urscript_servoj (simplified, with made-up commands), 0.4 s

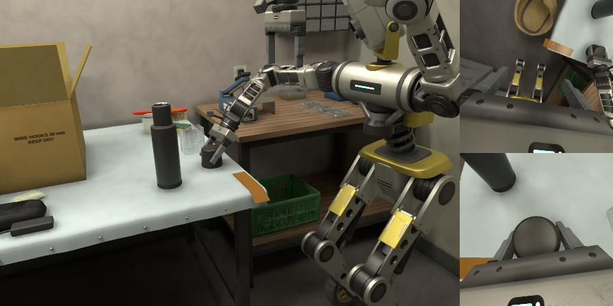R joints 71 81 -90 116 45 -43 53, 484 -359 35, 67 2 -74, 4 -100 0, 77. L joints 143 2 -111 62 144 -102 55, 404 -6 394, 0 0 -100, 0 -100 0, 110. Torso joints 288. Camera 974 788 500, -42 -84 -34, -88 46 -5
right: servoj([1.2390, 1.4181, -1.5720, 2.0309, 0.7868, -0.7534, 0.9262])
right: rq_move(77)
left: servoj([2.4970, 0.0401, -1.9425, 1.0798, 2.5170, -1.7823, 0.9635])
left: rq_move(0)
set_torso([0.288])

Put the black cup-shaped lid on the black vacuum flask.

right: servoj([1.2880, 1.4323, -1.5295, 2.0523, 0.8811, -0.8162, 0.8599])
right: rq_move(100)
left: servoj([2.4972, 0.0407, -1.9424, 1.0806, 2.5171, -1.7819, 0.9637])
